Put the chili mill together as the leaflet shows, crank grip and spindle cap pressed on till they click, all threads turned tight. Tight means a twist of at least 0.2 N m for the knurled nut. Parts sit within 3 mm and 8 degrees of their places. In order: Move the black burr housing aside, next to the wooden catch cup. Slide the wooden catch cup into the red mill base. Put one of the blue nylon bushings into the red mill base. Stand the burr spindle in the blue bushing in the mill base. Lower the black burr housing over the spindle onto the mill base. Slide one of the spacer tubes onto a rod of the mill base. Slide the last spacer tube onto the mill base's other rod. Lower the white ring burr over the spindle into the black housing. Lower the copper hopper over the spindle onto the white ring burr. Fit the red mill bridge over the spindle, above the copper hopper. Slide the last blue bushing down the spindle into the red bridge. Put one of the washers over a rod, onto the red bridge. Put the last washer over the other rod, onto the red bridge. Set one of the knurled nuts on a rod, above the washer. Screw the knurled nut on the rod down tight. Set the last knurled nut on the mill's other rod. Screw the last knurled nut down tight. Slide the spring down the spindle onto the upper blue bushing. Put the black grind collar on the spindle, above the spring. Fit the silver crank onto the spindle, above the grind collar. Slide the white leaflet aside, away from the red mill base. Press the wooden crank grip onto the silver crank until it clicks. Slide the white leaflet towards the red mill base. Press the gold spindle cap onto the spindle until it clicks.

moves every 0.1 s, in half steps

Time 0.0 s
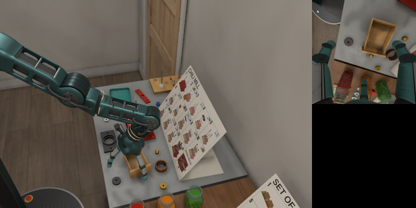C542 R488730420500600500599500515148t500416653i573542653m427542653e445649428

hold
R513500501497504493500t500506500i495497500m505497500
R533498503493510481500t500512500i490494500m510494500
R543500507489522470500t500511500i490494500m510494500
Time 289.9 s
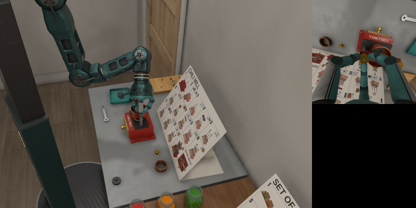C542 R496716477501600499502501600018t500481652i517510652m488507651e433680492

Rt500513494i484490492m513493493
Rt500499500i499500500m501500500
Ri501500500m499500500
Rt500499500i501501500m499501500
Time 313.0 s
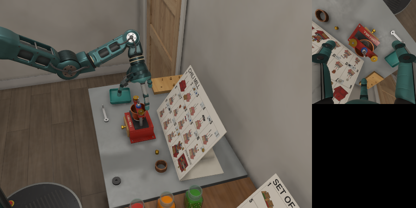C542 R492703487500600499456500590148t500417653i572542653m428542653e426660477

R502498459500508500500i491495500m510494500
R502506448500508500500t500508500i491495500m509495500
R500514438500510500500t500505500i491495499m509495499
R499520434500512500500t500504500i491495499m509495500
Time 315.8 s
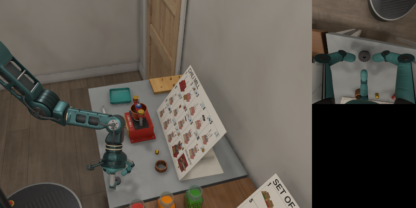C542 R473750415500600500506501600045t500469637i527515637m473515637e410679443

R500510500
hold
hold
R500500500
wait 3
R501512502
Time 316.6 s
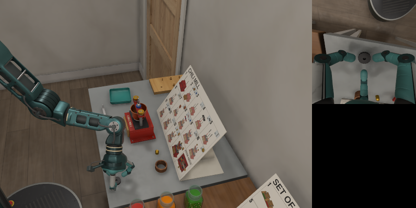C542 R473751415500600500506500600045t500469637i527515637m473515637e411678443

R501524504
R501526502
R502520499
R500512500502500499500
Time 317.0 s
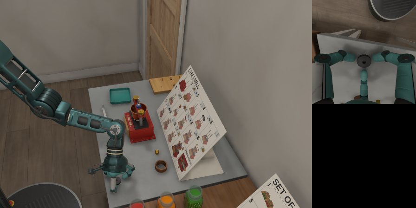C542 R473756415500600500506500600045t500469637i527515637m473515637e413677443

hold
hold
Rt500501500i497498500m503498500
Rt500503500i495497500m505497500
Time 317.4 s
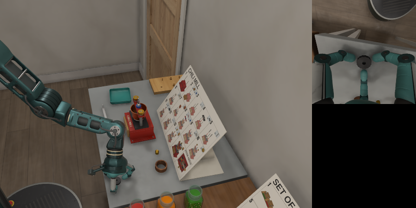C542 R473756415500600500506500600044t500469637i526515637m474515637e413677443

Rt500504500
Rt500506500i495497500m505497500
Ri495497500m505497500
Rt500504500i495497500m505497500
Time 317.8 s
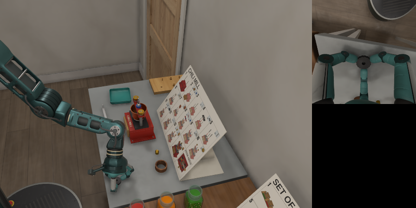C542 R473756415500600500506500600032t500475637i521512637m479512637e413677443

R500502500t500499499i498499498m502499498
Rt500502497i496497496m504498496
Rt500504497i493496495m507496495
hold
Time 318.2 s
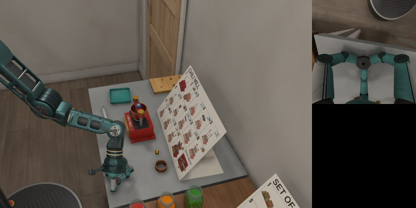C542 R473757415500600500506500600031t500475636i520512636m480511636e413677443

R500498500
R500492500
R500484500
R502476499
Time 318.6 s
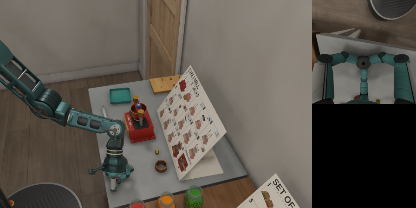C542 R473755415500600500506500600030t500475636i520511636m481511636e412678443

R504468500498500501500
R514448508498498501500
R522426519498496501500
R532414539498494501500
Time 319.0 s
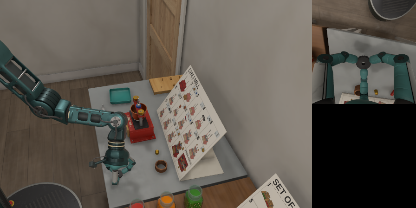C542 R476744417500600499505501600030t500475636i520511636m481511636e412678444

R537412559500490500500
R541420574501488502500
R542426583501488502500
R540432590500486500500
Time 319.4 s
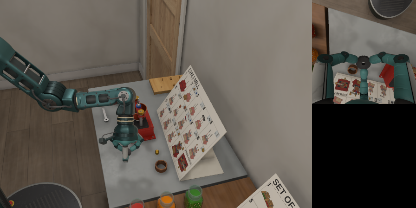C542 R484726432500600499497501600030t500475636i520511636m481511636e418674450

R536436596502486499500
R531440600502486499500
R525442602501486502500
R520444604501486502500
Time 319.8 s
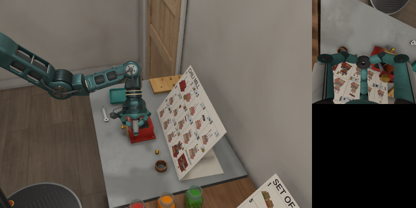C542 R491713453500600499486501599030t500475636i520511636m481511636e424667460

R514446606502486499500
R508452608502486499500
R504458607502488499500
R499476599503488501500
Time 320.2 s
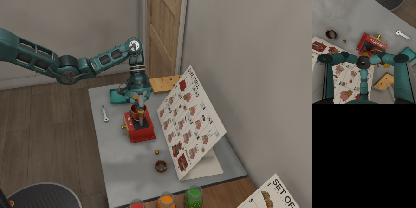C542 R493703476500600499477501597030t500475636i520511636m481511636e428660473

R495498583503490501500
R495518549t500504498i494495497m505496497
R497528516500498500500i494495497m505496497
R500522500i495495497m505496497
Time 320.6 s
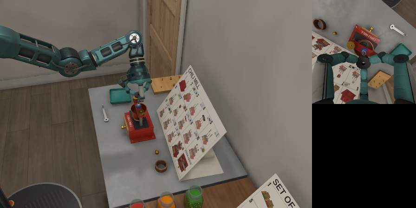C542 R492705488500600500472500596030t500475636i520511636m481511636e428657478

Ri495495497m505496497
R502500499502500499500i494495497m505496497
R500500500i494495497m505495497
Ri494495496m505495497
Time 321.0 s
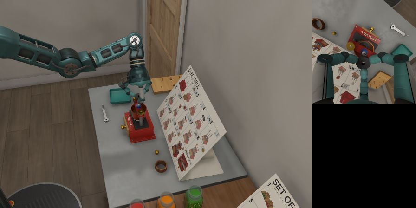C542 R492707488500600500472499596030t500475636i520511636m481511636e427658478

Ri494495496m505495497
Ri495495496m505495497
Ri495495496m505495497
Ri495495497m505495497
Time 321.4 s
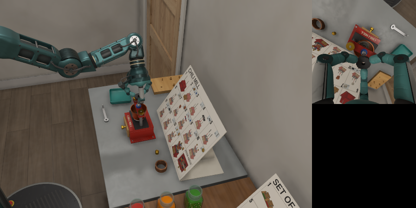C542 R492707488500600501472499596030t500475636i520511636m481511636e427658478

Ri495495497m505495497
Ri495495497m505495497
R499502503497500499500i495495497m505495497
R500504504i495495497m505495497
R500506504497500499500i495495497m505495497
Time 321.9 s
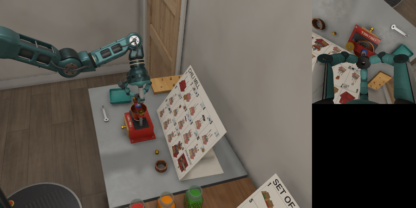C542 R492707488500600499472501596030t500475636i520511636m481511636e427658479

R500508504i495495497m505495497
R499510503i495495497m505495497
R498508501i495495497m505495497
R500506500i495495497m505495497
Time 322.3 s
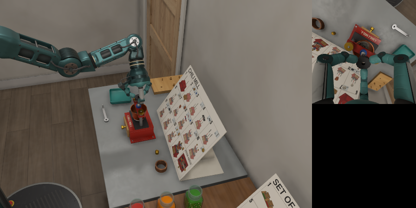C542 R492709489500600499472501596030t500475636i520511636m481511636e427658479

R500502500i495495496m505495497
Ri495495496m505495497
Ri495495497m505495497
Ri495495497m505495497
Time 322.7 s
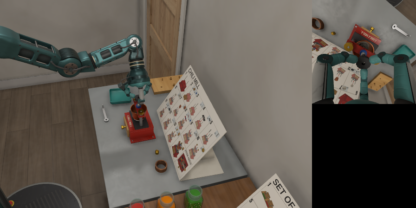C542 R492709489501600499472501596030t500475636i520511636m481511636e427658479

Ri495495497m505495497
Ri495495497m505495497
Ri495495497m505495497
Ri495495497m505495497
Ri495495497m505495497
R500500500i495495497m505495497
R500506500i495494497m505495497
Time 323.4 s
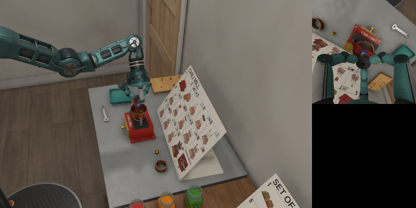C542 R492709489501600499472501596030t500475636i520511636m481511636e427658479

R500510500i495494497m505495497
R500512500i495494497m505495497
R500512500i495494497m505495497
R500514500i495494496m505495497
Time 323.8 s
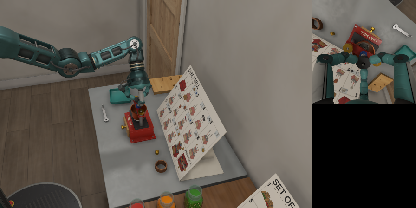C542 R492712489500600499472501596030t500475636i520511636m481511636e427658479

R500516500i495494496m505495497
R500514500i495494496m505495497
R498512501i495494497m504495497
R498506501i495494497m505495497
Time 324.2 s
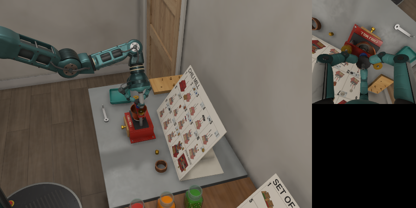C542 R492715488501600499472501596030t500475636i520511636m481511636e426658479

R500502500i495494497m505495497
Ri495494497m504495497
Ri495494496m504495497
Ri495494496m504495497
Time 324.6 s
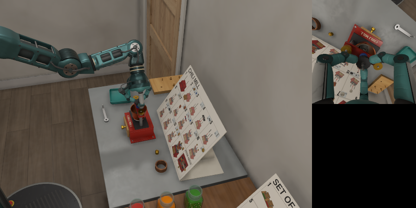C542 R492715488500600499472501596030t500475636i520511636m481511636e427658479

Rt500503499i496496498m503496498
Rt500501500i499499500m501499500
Rt500499500i501500500m499500500
Rt500499500i501501500m499501500
Rt500498499i502501499m498501499
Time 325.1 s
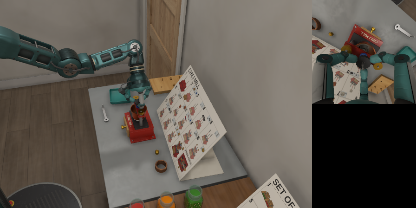C542 R492715488501600499472501596033t500473636i521512637m479512637e427658479

Rt500497499
Rt500495500i505503500m495503500
Rt500497500
R500494500t500499501
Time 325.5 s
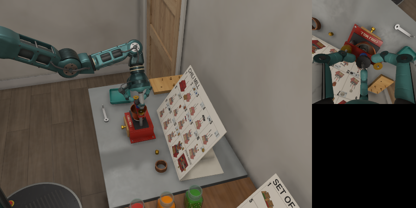C542 R492715489501600499472501596042t500469636i525515636m475514636e427658479

R500468500
R493444505
R474446522500498496500
R449470540501494491500
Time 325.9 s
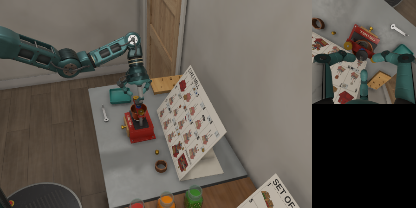C542 R490706490502600499471501596044t500469636i526515637m474515636e425660480

R423512552503492490500
R408550551505494490500
R405576542504496492500
R411588529
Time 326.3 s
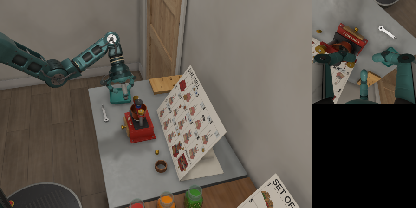C542 R472714501510600502467502594044t500469636i527515637m474515636e408674480

R422598514501504504500
R432602502502508510500
R441600492499510513500
R451592489496510512500
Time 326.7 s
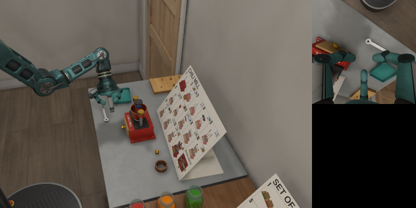C542 R457735502504600501472500596044t500469636i527515637m474515636e398681477

R467570491499508509500
R480548492500506504500
R492522495
R497506499
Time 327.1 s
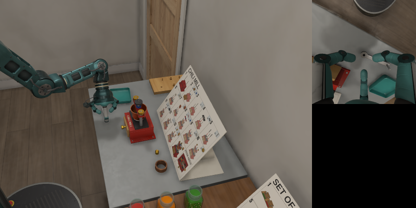C542 R451746500501600500476500597044t500469636i527515637m474515636e396682476

R501500502501500502500
hold
hold
hold
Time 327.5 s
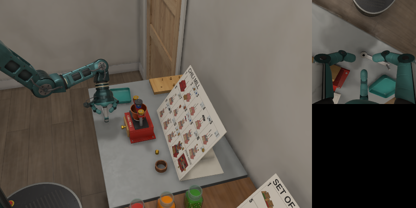C542 R451747500500600500476500597044t500469636i527515637m474515636e396682476

hold
R502514499t500501500i497498500m503498500
R504530499500498500500t500503500i496497500m504498500
R502536499
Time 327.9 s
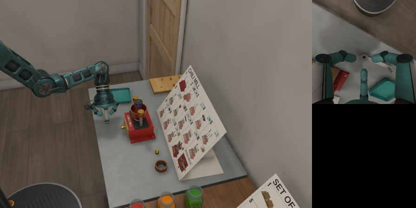C542 R452751500500600500475500597039t500471636i524514637m477513636e397681477

R500532500i499499500m501500500
R500528500t500503499i497498498m503498498
R500524500t500499500i499500500m501500500
R500514500t500501499i497498499m503498499
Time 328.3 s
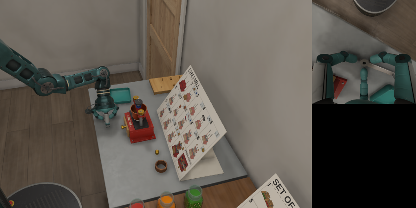C542 R452756500500600500475500597035t500473636i522512636m479512636e398681477

Rt500501501i500500501m499500501
Rt500502500i498499500m501499500
Ri501501501m499501501
Rt500503500i498499500m502499500
Rt500505500i496498500m504498500
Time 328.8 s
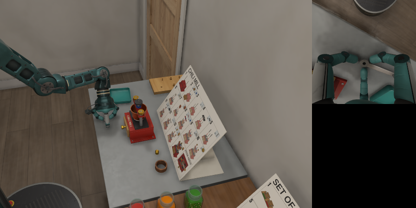C542 R452757500500600500475500597030t500476636i520512636m480512636e398681478

Rm504498500
Rt500504500i496498500m504498500
Rt500503500i496498500m504498500
Rt500503500i496498500m504498500
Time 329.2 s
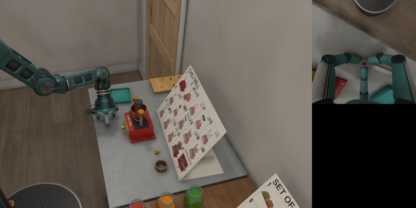C542 R452756500500600500475500597020t500481636i515509636m485509636e398681477

Rt500504500i496498500m504498500
Rt500504500i500500501m502499500
Rt500501499i497498498m503498498
Rt500505496i490494493m509495493
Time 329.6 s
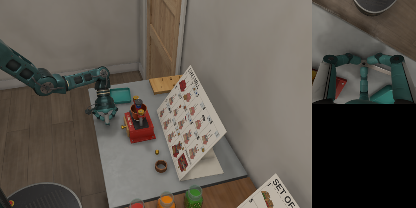C542 R452756500500600500475500597017t500483636i514508637m486508636e398681477

Rt500507494i487493490m512493491
hold
hold
R500492500t500506496
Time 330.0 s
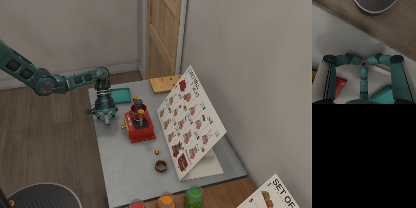C542 R452756500500600500475500597015t500484635i514508636m486508636e398681477

R503482501499500498500
R510472505500498496500
R521462509500496496500
R535440515501494491500
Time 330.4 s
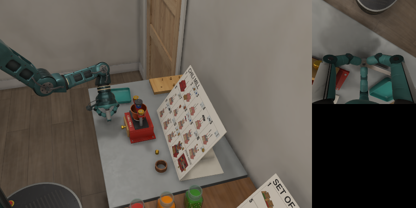C542 R455749501503600500473500596015t500484635i514508636m486508636e398681477

R548418520504492488500i487493490m513493491
R555404522509496484500t500507495i485492488m514492489
R560398523512504481500t500509495i484491487m516492488
R564396523519514476500i483491486m517491487
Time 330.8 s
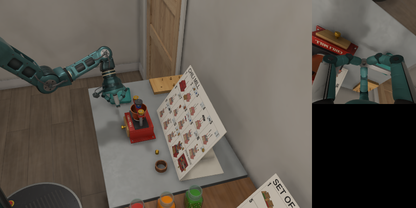C542 R468728507516598507473497596015t500484635i514508636m486508636e401679479

R565398525528522472500i483491486m517491487
R569406525537534473500t500509494i483491486m517491487
R572416522544544475500i483491486m517491487
R570430516547552478500
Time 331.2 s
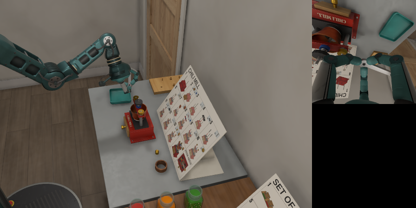C542 R483709512539588526498472596015t500485635i514508636m486508636e407675480

R566440512549556482500
R561452503548558486500
R558458495547560489500
R553468487545560494500
